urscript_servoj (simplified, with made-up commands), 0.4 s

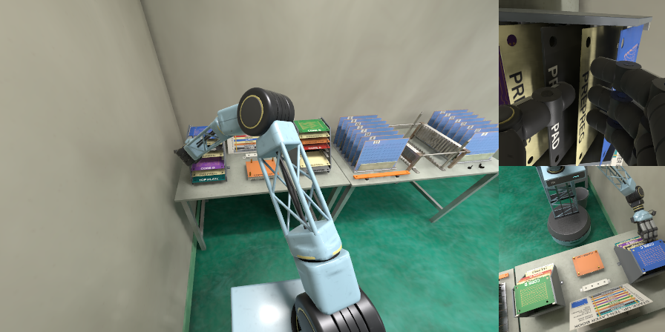R joints -12 50 31 92 58 -46 -56, 916 397 233, 88 1 -48, 48 0 88, 12, tips 0 -19 176, 30 17 178, 0 16 178, -30 17 177. Torso joints 500. Base. Head -6 43. Camera 22 194 877, 73 -8 -68, -11 -99 0
servoj([-0.2036, 0.8731, 0.5421, 1.6112, 1.0127, -0.8113, -0.9768])
rq_move(234)
set_thumb([0.000, -0.019, 0.176])
set_index([0.030, 0.017, 0.178])
set_middle([0.000, 0.016, 0.178])
set_ring([-0.030, 0.017, 0.177])
set_torso([0.500])
set_base([0.000, 0.000, 0.0000])
set_head([-0.1101, 0.7511])

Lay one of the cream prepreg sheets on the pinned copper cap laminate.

servoj([-0.2053, 0.8961, 0.5342, 1.5770, 1.0063, -0.7969, -0.9854])
rq_move(249)
set_thumb([0.000, -0.015, 0.176])
set_index([0.030, 0.013, 0.178])
set_middle([0.000, 0.011, 0.178])
set_ring([-0.030, 0.014, 0.177])
